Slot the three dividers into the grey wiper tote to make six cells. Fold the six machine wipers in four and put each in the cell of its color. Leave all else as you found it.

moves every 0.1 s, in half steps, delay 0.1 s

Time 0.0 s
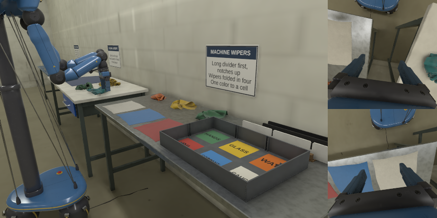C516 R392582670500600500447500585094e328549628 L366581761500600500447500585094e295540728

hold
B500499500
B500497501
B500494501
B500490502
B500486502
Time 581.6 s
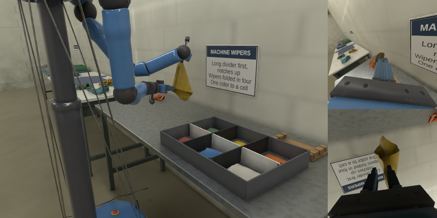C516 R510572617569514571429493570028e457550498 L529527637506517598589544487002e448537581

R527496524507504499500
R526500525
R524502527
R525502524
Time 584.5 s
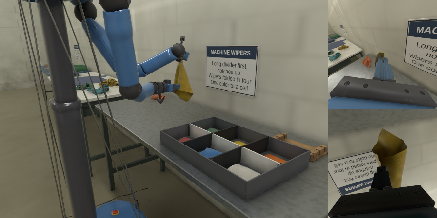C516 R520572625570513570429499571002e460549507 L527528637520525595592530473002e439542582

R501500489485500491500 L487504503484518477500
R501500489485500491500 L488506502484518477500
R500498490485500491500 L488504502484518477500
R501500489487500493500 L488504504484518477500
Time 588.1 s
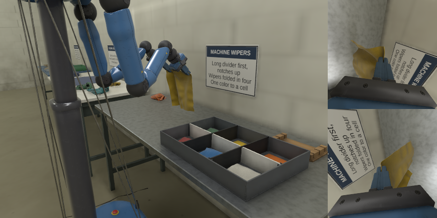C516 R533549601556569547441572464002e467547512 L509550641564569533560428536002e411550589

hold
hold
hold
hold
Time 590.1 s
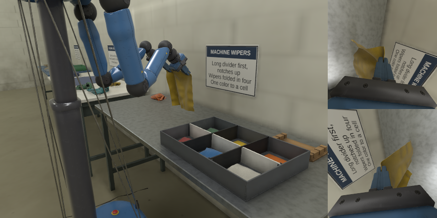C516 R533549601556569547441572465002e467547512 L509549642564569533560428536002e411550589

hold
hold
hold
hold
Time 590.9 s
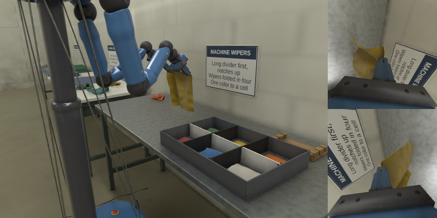C516 R535551602555569547440572464002e468547513 L510551642563570535560428536002e413549589

R527522514497500505500 L524520517505492509500
R527526514497500505500 L525524518503490510500
R520528509497500505500 L517528512503492510500
R511530504497500505500 L507530505502494509500
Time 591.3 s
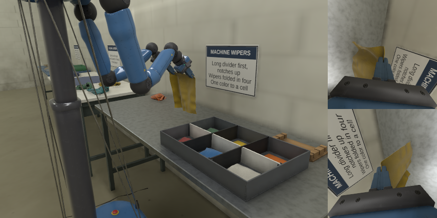C516 R540555605552573545438568462002e471545516 L515555646556573540562431538002e418548591

R495532497497500505500 L493534498499496506500
R484534490495500504500 L484534490498498504500
R475536485 L476536486
R473534483 L475534485498500501500
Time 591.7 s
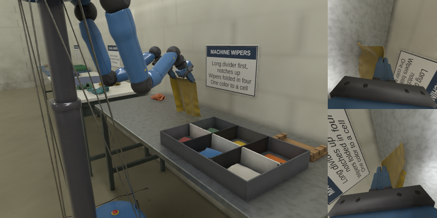C516 R540563604550576542435565460002e471546515 L515563645551575542564435540002e417549590

R472532481 L472532481
R472532481 L472532481
R471532483502500499500 L471534483502500499500
R471530483 L471532483
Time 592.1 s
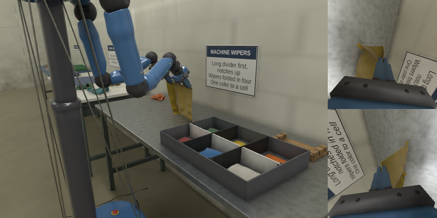C516 R533571600550576542435565460002e465548507 L508571641551576541565435540002e407550585

R469530481502500499500 L469530481500500497500
R469532481 L469530481
R469532481 L469532481502500499500
R472530481502498499500 L472532481502500499500
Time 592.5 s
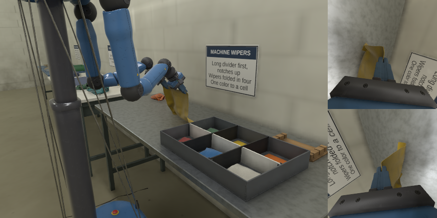C516 R526578596550575543436566461002e460550500 L501578637552575542564434539002e398551581

R472532481 L472532481
R471532483 L471532483
R469530481 L469530481
R469530481 L469530481
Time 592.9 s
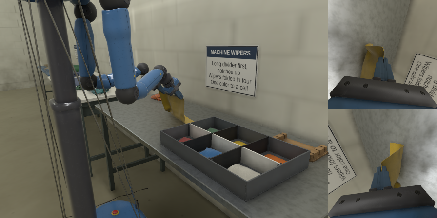C516 R520584593551574544436567461002e457551495 L495584634552574542563433539002e391550579

R469530481 L469532481
R469530481 L469532481
R469532481 L469530481
R472532481 L469530481
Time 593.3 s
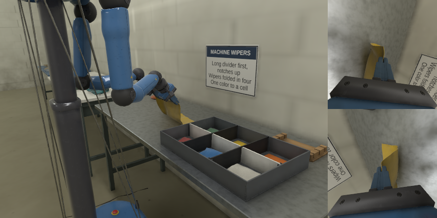C516 R513592588551574544437567461002e454551487 L488592629552574542563433539002e382549575

R469532481 L472532481
R469530481 L472532481
R469530481 L469532481
R469532481498500501500 L469530481
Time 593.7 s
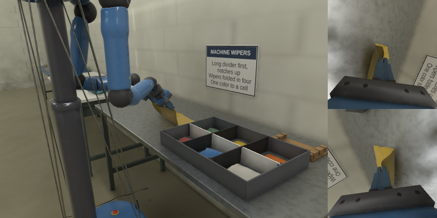C516 R506599584551574544437567461002e453550481 L481599625552574542563433539002e375547573

R469532481 L469530481498500501500
R468530480498500504500 L468530480497500503500
R468530480497500505500 L468530480497500505500
R469530481497500505500 L468532480
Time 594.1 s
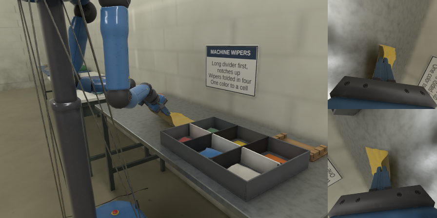C516 R499606579549576543435565460002e452550477 L474606621551575541564435540002e369545572

R468532480 L469530481498500504500
R468530480498500504500 L466530481497500505500
R466528481497500505500 L466528481497500505500
R465526479497500505500 L468526480498500504500
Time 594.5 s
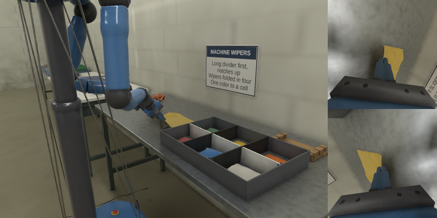C516 R493612575548577542434563459002e453549474 L468612617549578540566437541002e366544572

R469522481497500505500 L471522480498500504500
R475518485 L475518485495500504500
R481512490498500504500 L480514488495500504500
R488508492 L487508490
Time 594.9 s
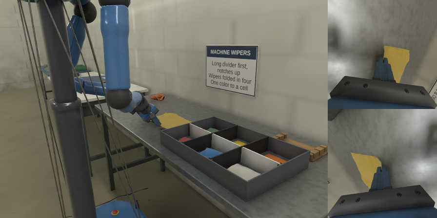C516 R486617571545580540432560458002e454549471 L461618613546580538568440542002e361542573

R493504495 L493504495
hold
hold
L500498500
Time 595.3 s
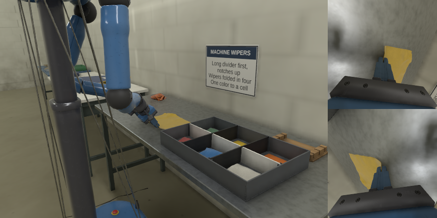C516 R484618570544580540431559458002e454549470 L460618612546580538569441542002e360541573

hold
R500500500500500500518 L500500500500500500518
L500500500
hold
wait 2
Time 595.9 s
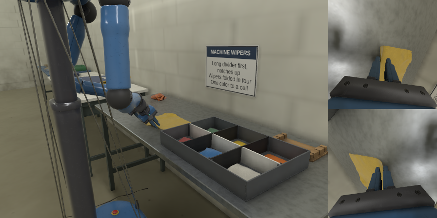C516 R484618570544580540431559458017e454549470 L460618612546580538569441542020e360541573

hold
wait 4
R495494497498500501500 L495494497500500503500
R489486493 L488486494
R485478491497500503500 L484478493498500504500
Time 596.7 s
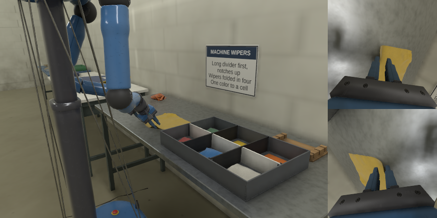C516 R483617570544581539431558458020e454548469 L458617611545581538569442543020e359541573

R482472491495500504500 L482472491497500505500
R485462494495500507500 L485462491495502507500
R492454496493500511500 L489454493492502509500
R502450499493500513500 L498452501488502510500
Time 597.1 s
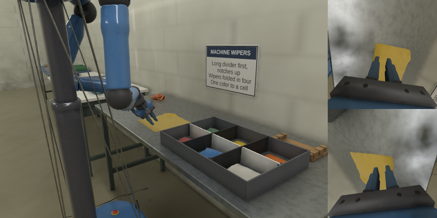C516 R480609568539585536428552455020e454548468 L455609609541585534573447544020e356539571

R511452501494500512500 L508454507488504510500
R525458503497500513500 L519460513492502509500
R536464507502500512500 L525470518496500508500
R543468509503500510500 L530476524496498508500
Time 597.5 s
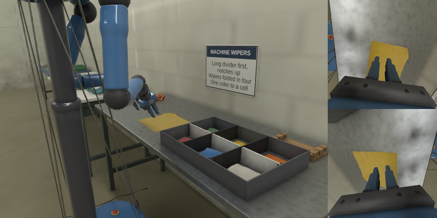C516 R485599569531589534423544454020e451549470 L458600612535589528577456546020e363542569

R546470509503500507500 L533480528496498508500
R550472508503502507500 L534482526498498507500
R550472508503502510500 L534482526498498507500
R548470508503500510500 L533480528496498508500
